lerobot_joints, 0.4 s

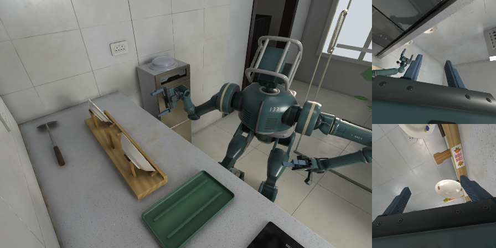R joints -9 47 56 138 52 -60 118, 398 -464 508, 99 -14 2, 5 21 -98, 110. L joints 30 90 -113 137 -132 -75 96, 219 202 290, 68 -63 36, 18 63 75, 50. Torso joints 77. Base. Camera 1087 212 1057, -66 -47 -58, -56 83 -3
{"right_j1.pos": -8.8, "right_j2.pos": 46.6, "right_j3.pos": 55.7, "right_j4.pos": 138.0, "right_j5.pos": 52.1, "right_j6.pos": -59.8, "right_j7.pos": 117.9, "right_grip.pos": 100, "left_j1.pos": 29.8, "left_j2.pos": 90.1, "left_j3.pos": -113.4, "left_j4.pos": 136.8, "left_j5.pos": -131.8, "left_j6.pos": -74.6, "left_j7.pos": 96.2, "left_grip.pos": 45, "t1.pos": 77.0, "forward.pos": 0.0, "left.pos": 0.0, "turn_left.pos": 0.0}

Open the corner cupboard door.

{"right_j1.pos": -8.0, "right_j2.pos": 48.0, "right_j3.pos": 55.9, "right_j4.pos": 137.7, "right_j5.pos": 52.5, "right_j6.pos": -60.7, "right_j7.pos": 118.8, "right_grip.pos": 100, "left_j1.pos": 33.0, "left_j2.pos": 91.5, "left_j3.pos": -116.0, "left_j4.pos": 138.2, "left_j5.pos": -132.0, "left_j6.pos": -73.9, "left_j7.pos": 96.7, "left_grip.pos": 45, "t1.pos": 59.5, "forward.pos": -0.1, "left.pos": 0.0, "turn_left.pos": 0.0}
